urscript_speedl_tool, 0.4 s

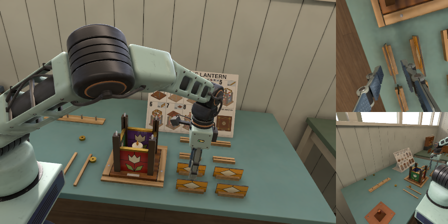R 128 555 575, -1 100 0, 8 0 100, 42. Base. Camera 657, 4 51 86, 100 -8 0

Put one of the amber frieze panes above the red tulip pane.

speedl(in_tool([-0.008, -0.003, 0.013, 0.00, 0.00, 0.00]), a=5)
rq_move(177)
set_base([0.000, 0.000, 0.000])
